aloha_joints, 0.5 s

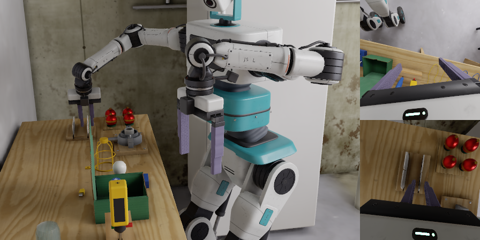R joints 83 76 -103 94 -108 83 -46, 381 -548 65, -13 -32 -94, -93 37 0, 30. L joints 121 68 -110 96 102 -97 26, 441 409 273, 0 0 -100, 0 100 0, 128. Torso joints 323. Base. Camera 1025 1291 744, -49 -81 -33, -86 52 -1
[2.109, 1.196, -1.925, 1.676, 1.776, -1.699, 0.459, 1.00, 1.449, 1.333, -1.806, 1.647, -1.892, 1.457, -0.808, 0.23, 0.323, 0.000, 0.000, 0.000]

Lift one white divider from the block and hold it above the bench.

[2.108, 1.196, -1.925, 1.676, 1.776, -1.699, 0.459, 1.00, 1.424, 1.320, -1.813, 1.631, -1.899, 1.426, -0.799, 0.00, 0.323, 0.000, 0.000, 0.000]
